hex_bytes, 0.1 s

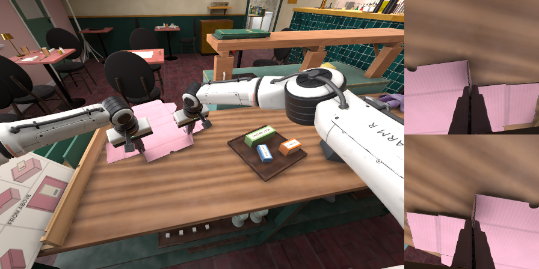R -60 459 532, -14 91 39, -87 7 -48, 1. L -253 465 427, -11 94 33, -87 7 -48, 1. Base. Head -12 42. Camera 518, 0 67 74, 100 0 0

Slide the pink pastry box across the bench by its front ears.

82580E7ED80B803811FFF8228137F1804803812FFF800800800800800
